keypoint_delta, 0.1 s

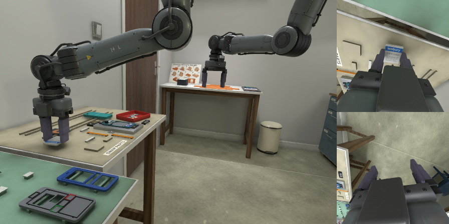R 238 103 1045, 0 100 0, 97 0 25, 94. L -336 237 581, 0 100 0, -99 0 16, 45. Base. Camera 268, 1 24 97, 100 -4 0

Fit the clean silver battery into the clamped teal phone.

R500500500 L517479521513500510487500489 B500500500
